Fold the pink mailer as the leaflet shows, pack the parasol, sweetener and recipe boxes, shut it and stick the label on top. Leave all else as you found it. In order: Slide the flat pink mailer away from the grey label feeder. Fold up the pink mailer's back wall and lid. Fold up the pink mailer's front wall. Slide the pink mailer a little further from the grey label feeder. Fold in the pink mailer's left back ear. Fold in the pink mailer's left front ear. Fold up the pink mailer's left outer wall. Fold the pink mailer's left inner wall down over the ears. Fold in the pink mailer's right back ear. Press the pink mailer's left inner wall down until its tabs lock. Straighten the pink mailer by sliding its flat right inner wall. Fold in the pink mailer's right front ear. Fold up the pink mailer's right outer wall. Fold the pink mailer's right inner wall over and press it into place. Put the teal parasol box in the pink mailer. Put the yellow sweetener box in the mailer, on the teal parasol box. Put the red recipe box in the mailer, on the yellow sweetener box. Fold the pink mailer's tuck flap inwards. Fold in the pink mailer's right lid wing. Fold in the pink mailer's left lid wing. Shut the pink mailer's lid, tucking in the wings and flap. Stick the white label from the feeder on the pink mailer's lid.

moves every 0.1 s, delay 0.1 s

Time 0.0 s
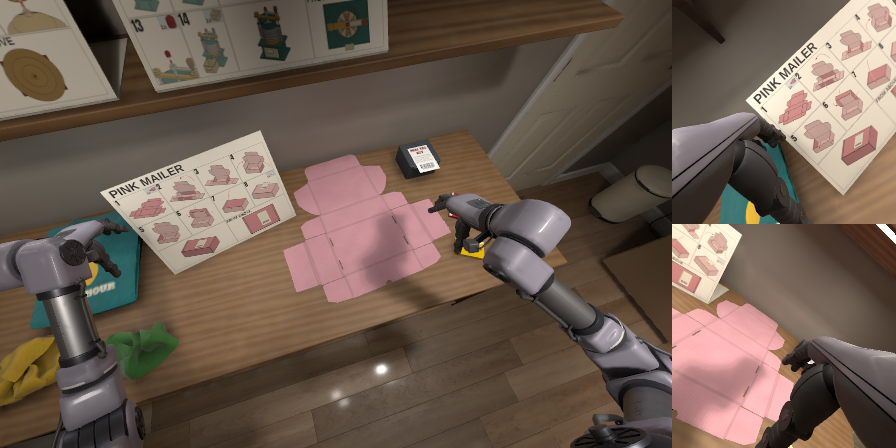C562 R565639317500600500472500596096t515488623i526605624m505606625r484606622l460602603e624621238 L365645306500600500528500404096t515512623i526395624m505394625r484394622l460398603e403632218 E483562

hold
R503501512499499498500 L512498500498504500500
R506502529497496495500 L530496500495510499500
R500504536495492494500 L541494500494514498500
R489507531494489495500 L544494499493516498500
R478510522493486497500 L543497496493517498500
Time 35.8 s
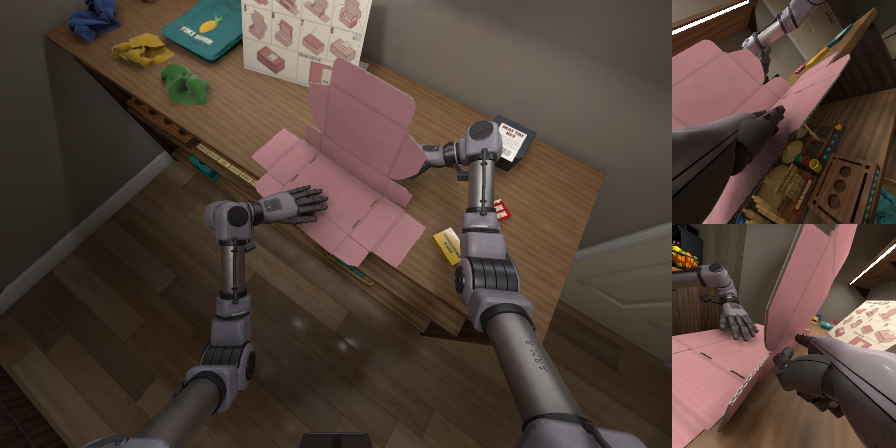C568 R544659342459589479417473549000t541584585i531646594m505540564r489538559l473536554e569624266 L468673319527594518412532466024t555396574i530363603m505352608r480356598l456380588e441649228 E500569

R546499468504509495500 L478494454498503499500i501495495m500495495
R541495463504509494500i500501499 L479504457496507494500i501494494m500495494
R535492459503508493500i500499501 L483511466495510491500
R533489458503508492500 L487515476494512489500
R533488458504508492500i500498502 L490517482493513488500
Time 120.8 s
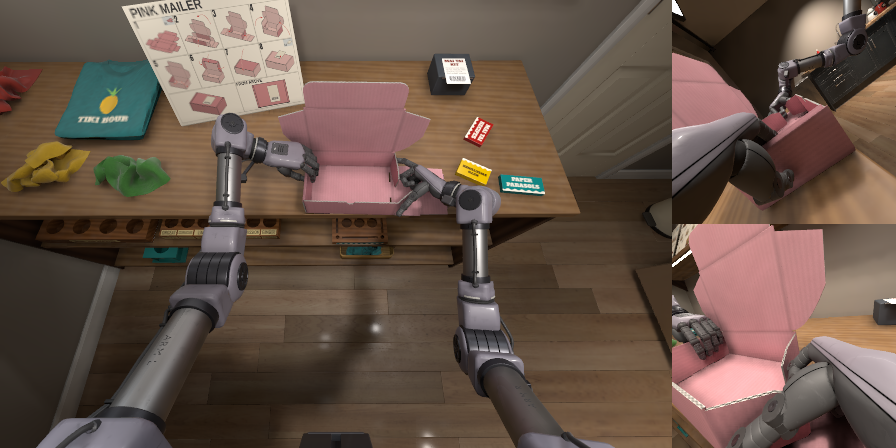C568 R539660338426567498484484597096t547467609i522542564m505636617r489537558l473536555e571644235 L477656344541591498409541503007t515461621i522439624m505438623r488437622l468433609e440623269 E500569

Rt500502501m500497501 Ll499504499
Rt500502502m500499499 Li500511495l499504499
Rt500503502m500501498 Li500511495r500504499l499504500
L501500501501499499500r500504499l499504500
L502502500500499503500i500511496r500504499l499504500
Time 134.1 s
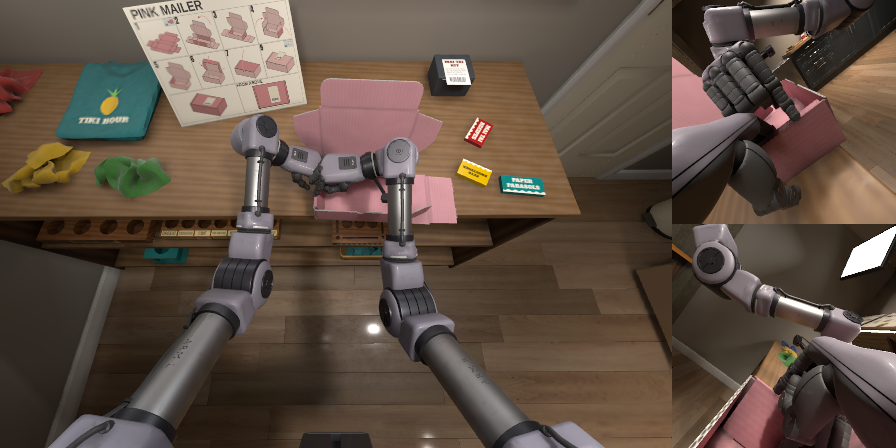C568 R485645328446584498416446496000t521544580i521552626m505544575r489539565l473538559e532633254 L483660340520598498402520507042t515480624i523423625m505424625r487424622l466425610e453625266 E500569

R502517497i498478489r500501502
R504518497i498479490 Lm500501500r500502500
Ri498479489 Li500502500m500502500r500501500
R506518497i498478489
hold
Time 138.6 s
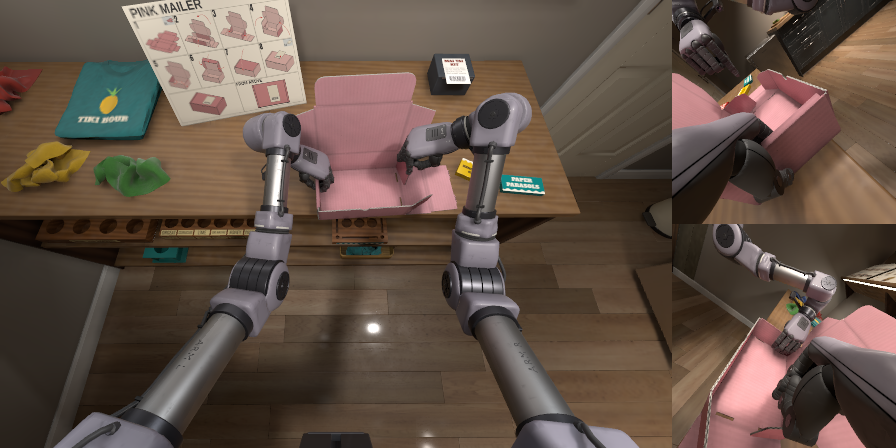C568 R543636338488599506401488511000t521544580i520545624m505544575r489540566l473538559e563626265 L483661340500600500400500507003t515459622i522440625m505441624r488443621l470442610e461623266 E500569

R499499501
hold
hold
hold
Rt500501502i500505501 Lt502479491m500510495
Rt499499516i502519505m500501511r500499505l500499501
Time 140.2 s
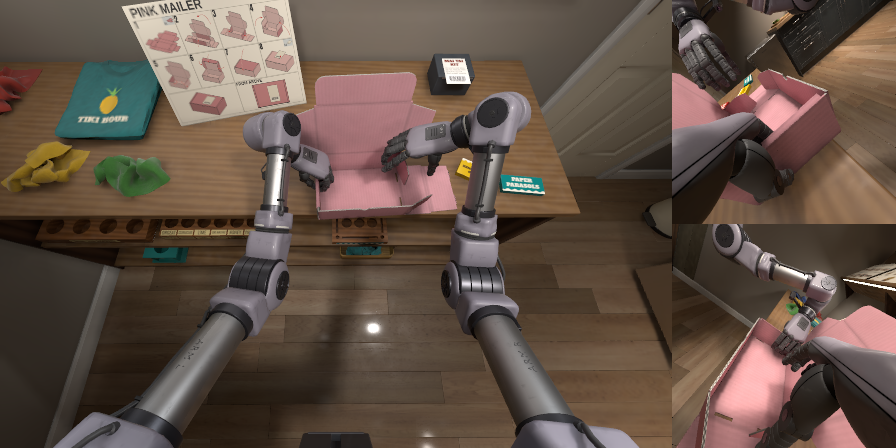C568 R542635338488599506401488511096t515488623i526605625m505606625r484606622l460602603e563626265 L483661340500600500400500507003t515459622i522440625m505442624r488443621l470442610e461623267 E500569

R505509514498495498500t500509501i499490500m500489500r501490500l502493503
R506510516498495497500t500510500i499490500m500489500r501490500l501495503
R504508513499496497500t500510500i499490500m500489500r501490500l501495502
R502504506t500511500i499490500m500489500r501489500l501494502 Lt501481492m500512493
Rt500511500i499490500m500490500r501489500l502492502
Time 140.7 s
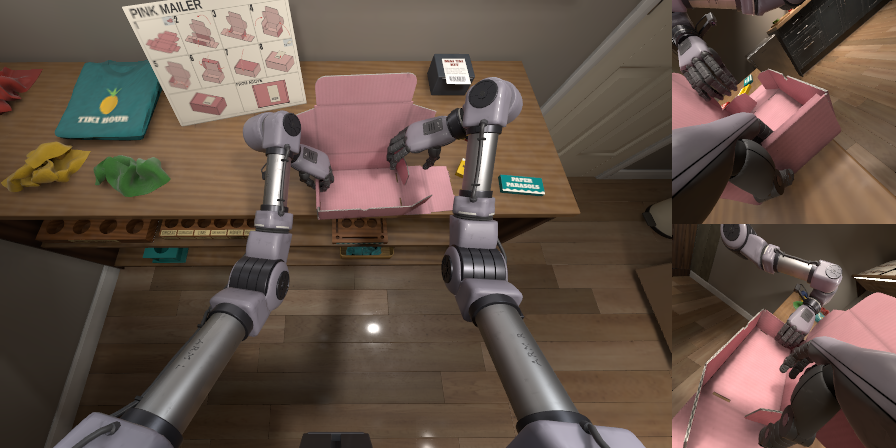C568 R545640345492600502400492504070t515503624i524588626m505588625r485590622l462592608e561620271 L483661340500600500400500507003t515459622i522440625m505442624r488443621l470442610e461623266 E500569

Rt500511500i500496500m500495500r501490500l502491501
Rt500504500i500495500m500495500r500495500l502493501
Rt500503500i500496500m500496500r500497500l501494500
Rt500499500i500500499m500500501l501495500
Rt500507500i500497500m500499500
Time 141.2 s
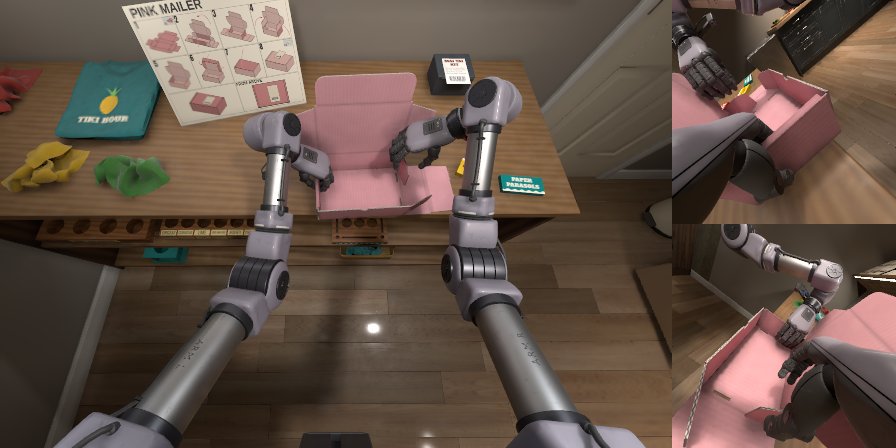C568 R545640345492600503400492504050t515513624i523578625m505579625r486579622l465580609e561619271 L483661340500600500400500507003t515460622i522440625m505442624r488443621l470442610e461623267 E500569

Rt500501500i500499500m500499500l500499500
Rt500501500i500499501
R500508500t500499500m500499500
R500522501499499499500t500501500
R499533500498498498500t500501500 Lm500513493
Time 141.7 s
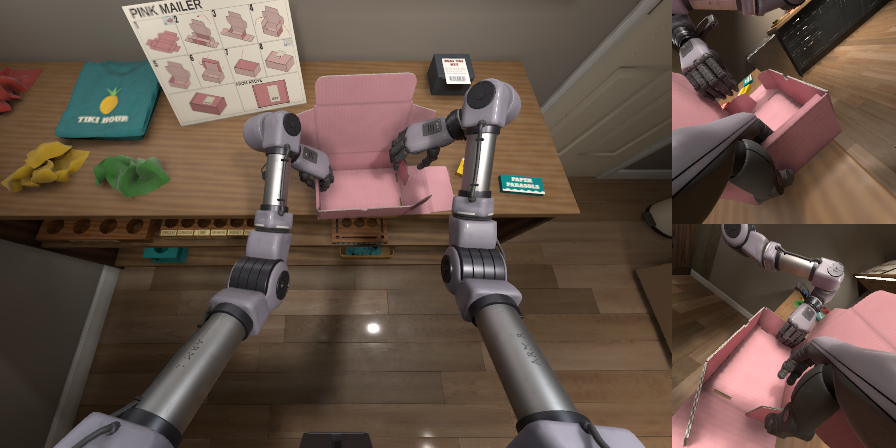C568 R545644345493600502400492503047t515516624i523578626m505578625r486578622l465578609e561620271 L483661340500600500400500507003t515460622i522440625m505442624r488443621l470442610e461623267 E500569

R499535500498498498500i500499499
R500527500
R501514500500499499500 L500500500
hold
hold
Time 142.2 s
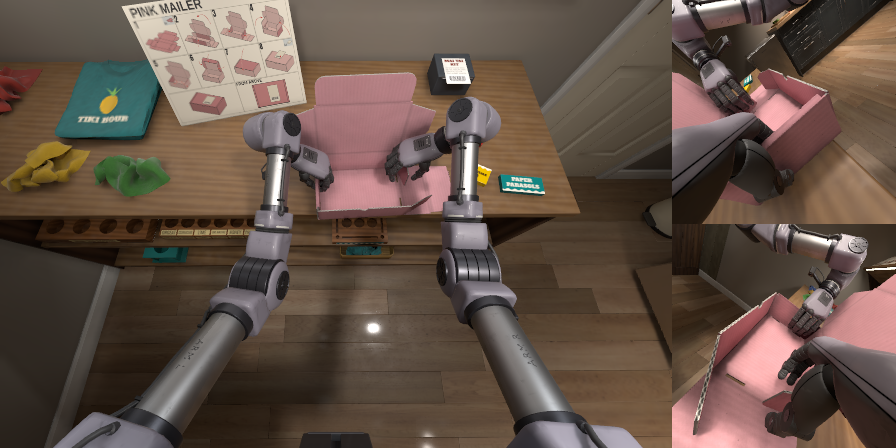C568 R545655344495600500400495501046t515516625i523577625m505578625r486578622l465578609e559621270 L483661340500600500400500507003t515460622i522440625m505442624r488444621l470442610e461623267 E500569

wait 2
Rt500503500i500497500m500496500r500497500l501496500
Rt500505500i500496500m500495500r500495500l501495500
Ri500496500m500495500l501495500
Rt500504500i500496500m500495500r500495500l501495500
Rt500504500i500496500m500495500r500495500l501495500
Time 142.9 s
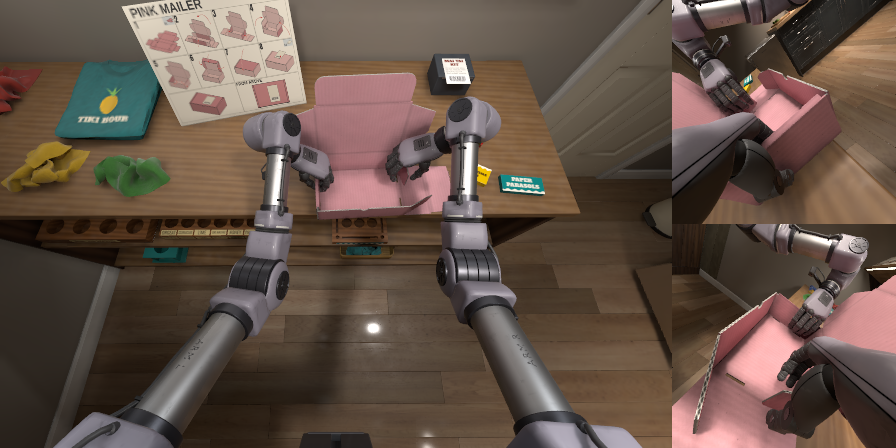C568 R545655344495600500400495501038t515520625i523573625m505573625r487574622l466573609e559621270 L483661340500600500400500507003t515460622i522440625m505442624r488444621l470442610e461623266 E500569

Rt500504500i500496500m500495500r500495500l501495500
Rt500505500i500496500m500495500r500495500l501495500
Rt500505500i500496500m500495500r500495500l501495500
Rt500505500i500496500m500495500r500495500l501495500
Rt500505500i500496500m500495500r500495500l501495500
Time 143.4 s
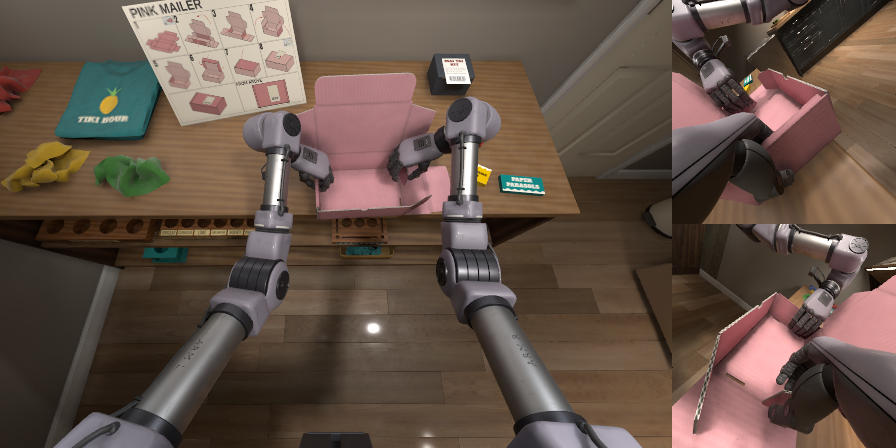C568 R545655344495600500400495501024t515527625i522567625m505565625r488566622l468565609e559621270 L483661340500600500400500507003t515460622i522440625m505442624r488444621l470442610e461623266 E500569

Rt500505500i500496500m500495500r500495500l501495500
Rt500505500i500496500m500495500r500495500l501495500
Rt500505500i500496500m500495500r500495500l501495500
Rt500505500i500496501m500494500r500495500l500499500
Rt499500500i500496501m500494500r500495500
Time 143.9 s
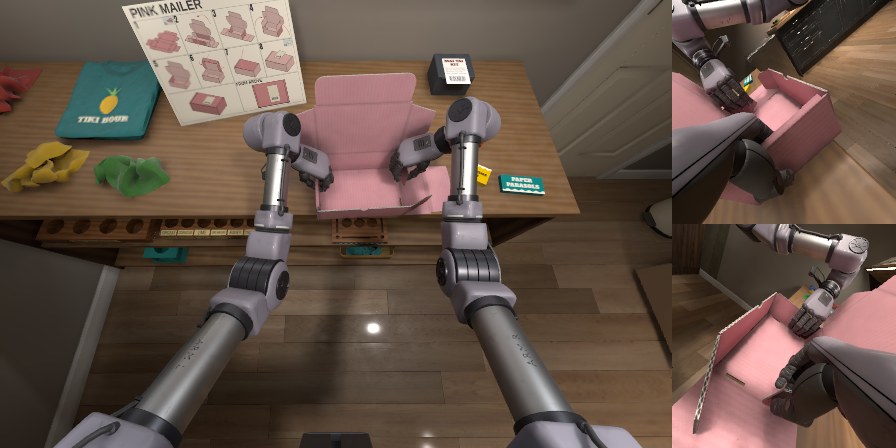C568 R545655344495600500400495501010t515533625i522561625m505557626r488558622l469559610e559621270 L483661340500600500400500507003t515460622i522440625m505442624r488444621l470442610e461623266 E500569

Ri499495500m500495500r500495500
Ri499493499r500500499 Lt502480492i499516493m500513492r500502499
Rt501510497i500495498m500498498r500498499l500498500
Rt502524492i499491496m500495497r500497499
Rt504534485i499487493m500492495r500496498l500497499
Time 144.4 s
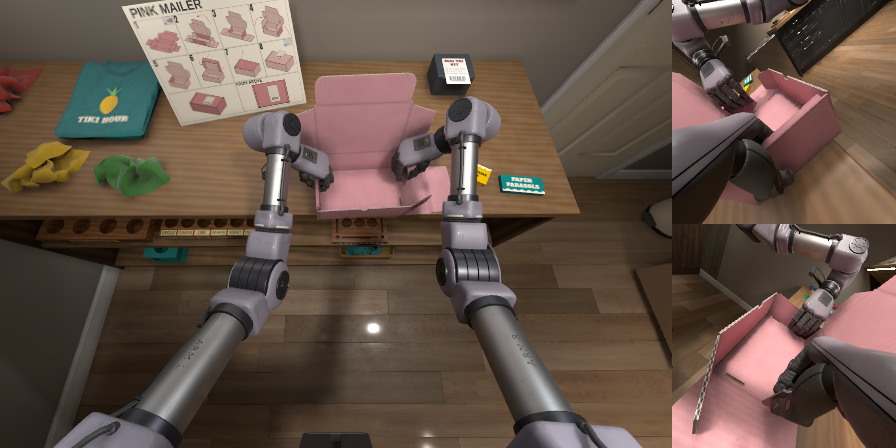C568 R545655344495600500400495501001t515535624i521551624m505552626r489555622l469559610e559621270 L483661340500600500400500507003t515460622i522440625m505442624r488443621l470442610e461623267 E500569

Rt504532484i499487493m500488493r501493497l500495499
Ri499486493m500487493
Rl500497499
R501500501l500496499
Rl500497499
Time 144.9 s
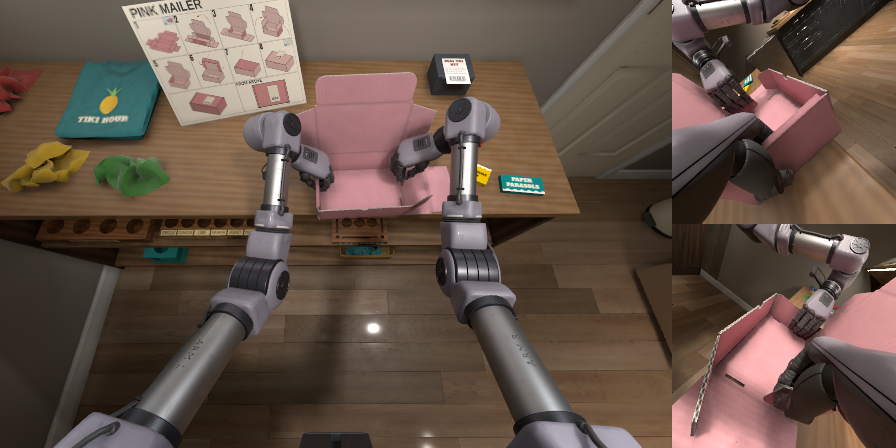C568 R545655344495600500400495500000t515539623i521551624m505552625r489555622l470557609e559621270 L484661340500600500400500507003t515459622i522440625m505442624r488443621l470442610e461622267 E500569

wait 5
R501501500t505530486i499485493l499498499
R501504499l499498499 L499501500
R501507498m500487493l499498500 L499502500
R502510498l499499500 L499503500
R502511497l499498500
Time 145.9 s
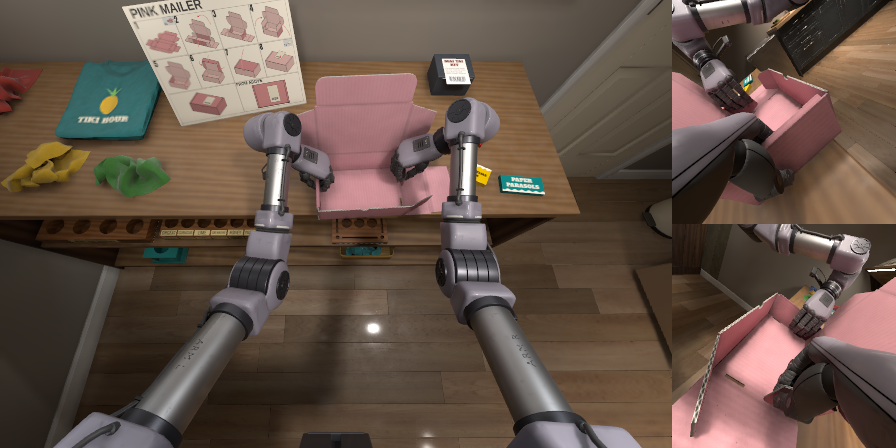C568 R545655344495600500400495500000t515539624i521550624m505552625r489554621l470557609e559621270 L484661340500600500400500507003t515459622i522440625m505442624r488443621l470442610e461623266 E500569

Rt504530485l499498499
Rl499498499
Rl499498500
Rl499499500
R501506496499503500500l499499500 L498502499
R500506489499506500500l499498499
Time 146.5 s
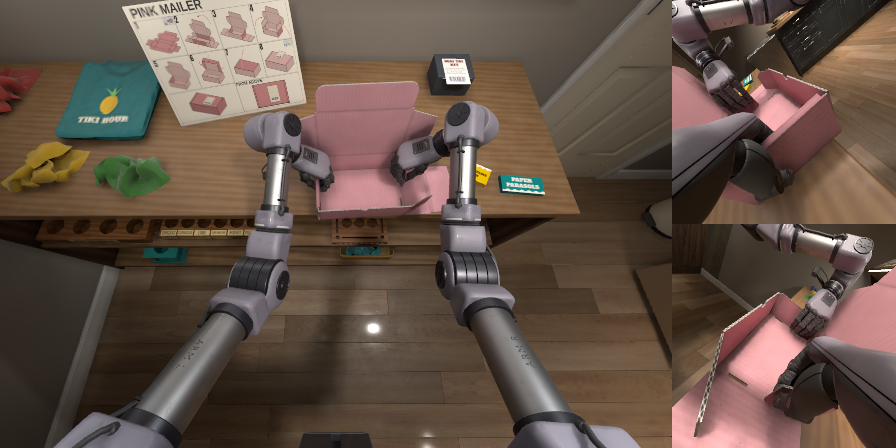C568 R545656344495600501400495500000t515539624i521550624m505552625r489554621l470557609e559622269 L484661340500600500400500507003t515459622i522440625m505442623r488443621l470442610e461622267 E500569

R500505483499509500500t505530485l499498500 L497502499
R499505480498509500500l498498500 L496502499
R499504481498508500500i499485492l498499500 L496502499
R500504485498507500500l499498499
R501504490l498498499 L497502499t504480491i499514494l500503499
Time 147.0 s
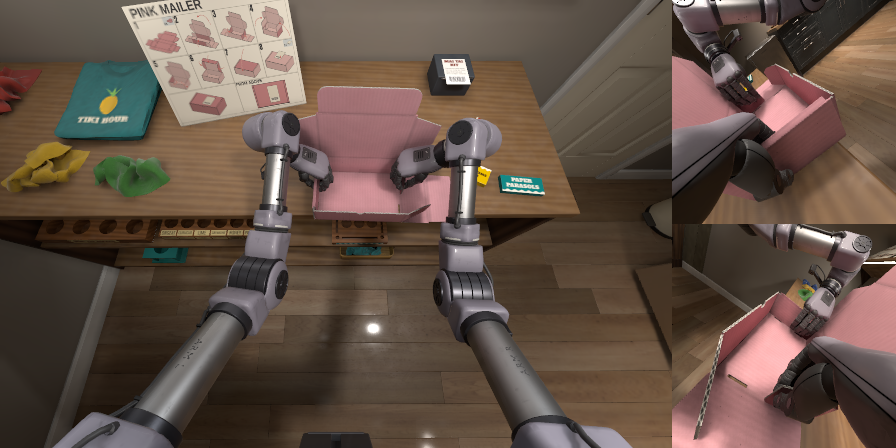C568 R544656337495600502401494513000t514539624i521550624m505552625r489554621l470557609e559632259 L483661340500600500400500508003t514460622i522441624m505441624r488441622l469441610e460622267 E500569

R501504494l498498500 L498502499
Rl498499500
Rl498499500
Rl498498499
Rl498498500 L497502499500499496500
Rl498499500 L495501499499499491500
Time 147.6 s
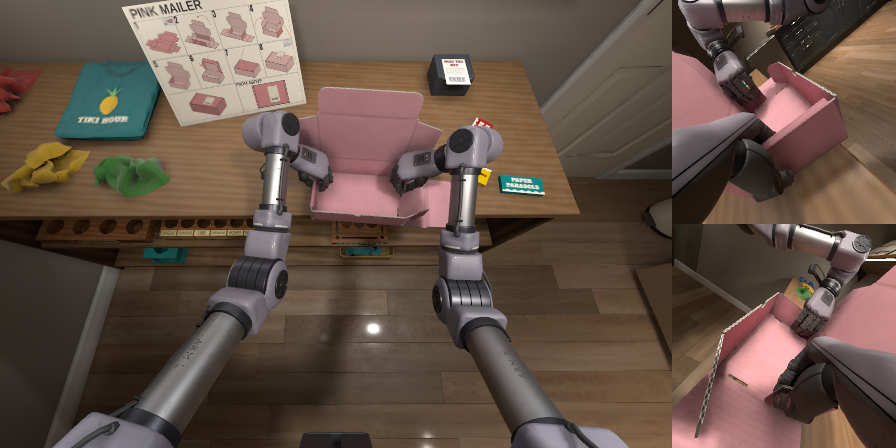C568 R543656335495600502401494515000t514539624i521550624m505552625r489554621l470558609e559632259 L483661340500600500400500508003t514460622i522441624m505441624r488441622l469441609e460622267 E500569

Rl498499500 L494500499499499486500
Rl498498499 L493499500499499485500
R501504498499502500500l498498499 L493498500499499484500
Rl498498500 L493497501499499484500
Rl498499500 L494498501499498489500
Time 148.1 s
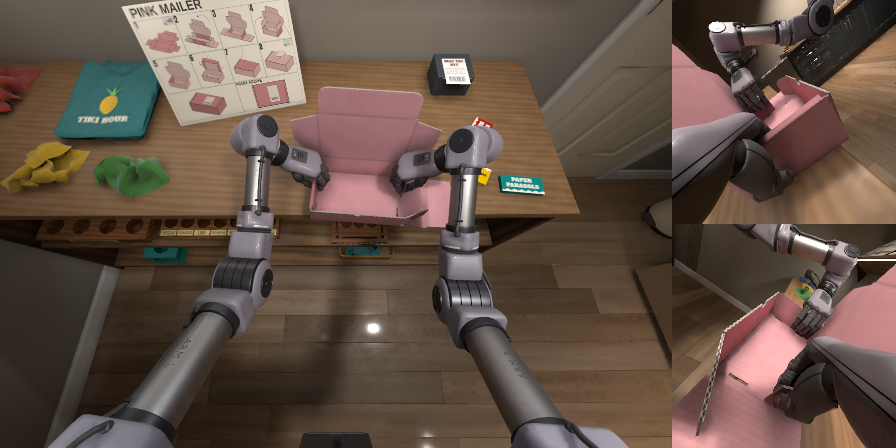C568 R543656335494600502401494515000t514539624i521550624m505552625r489555622l470559609e559633259 L482661340521598498403521509003t514460622i521441624m505441624r488441622l469439610e451624267 E500569

Rt506530486i499486493l498497499 L497499502500497497500i500512495m500512492r500504498l500504499
Rl498496499 L500501502501497503500
Rl498496499 L501502501501497506500
Rt507530485l498497499 L501503500500497505500
Rl498497500 L500503500500498502500
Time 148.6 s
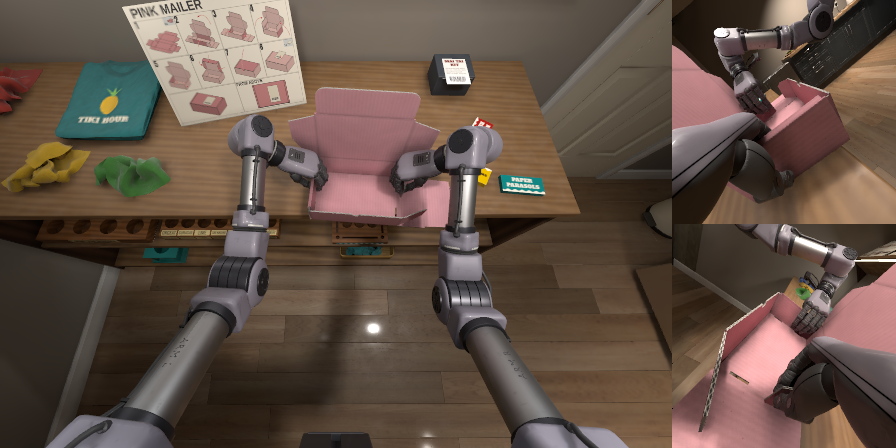C568 R543656335494600502401494515000t514539624i521550623m505552625r488556622l469560609e559633258 L481661340521598498403521509004t514461622i521442624m505442623r488441622l469440609e451624267 E500569

Rl498498500
Rl498498500
Rl498497499
Rt503516494i499493497m500493497r500496499l499498500
Rt499500500i500499500m500499500r500499500l500500501
Rt500499500i500501500m500501500r500501500l500501500
hold
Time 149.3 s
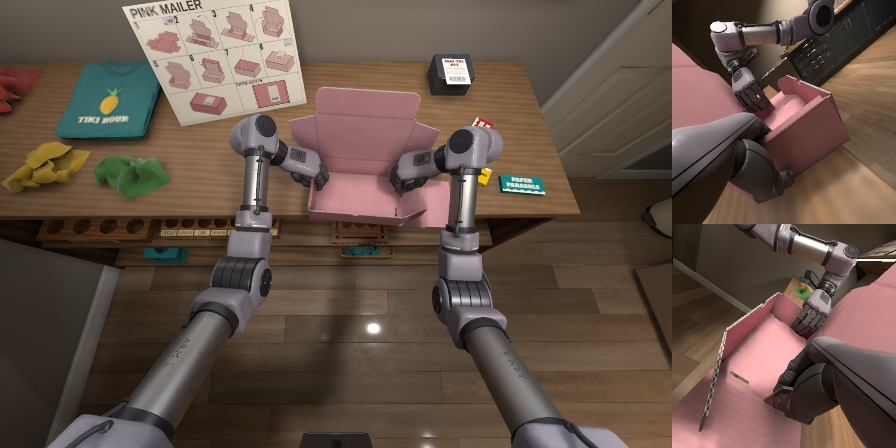C568 R543656335494600502401494515000t514537624i521550624m505553626r488556622l469561610e559633258 L481661340519598498402519509004t514461622i521442624m505442623r488441621l469440609e452624267 E500569

Rt501501500i500502500m500501500r500501500l500501500
Rt501500500i500502500m500501500l500501500
Rt501497499i500505500m500505499r500504499l499503500
Rt502492499i501510501m500513500r499506499l499507500
Rt501489500i501513502m500512500r499511499l498508500 Lt505478491i500511496r500504498l500503499
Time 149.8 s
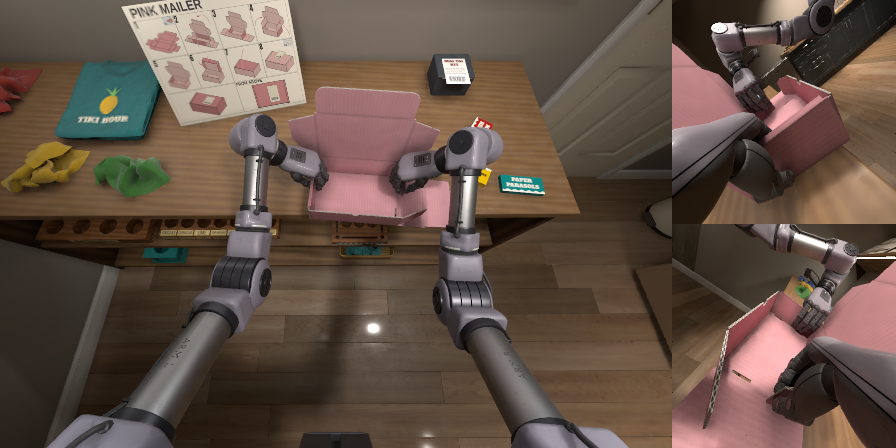C568 R544657335495600501401494516005t514535624i521553624m505556625r488559622l468564609e560633258 L481661340519598498402519508004t514461622i521442624m505442623r488441621l469440609e452624267 E500569

Rt501489500i501514501m500511500r499511500l498511500
Rt500490501i501513501m500509500r499511500l498511500 Lt504479491i500513495r499502499
Rt500492500i501511500m500509500r499508500l498509500 Lr499502499l499499500
Rr500504500l499504500
Rt500498500l500500499
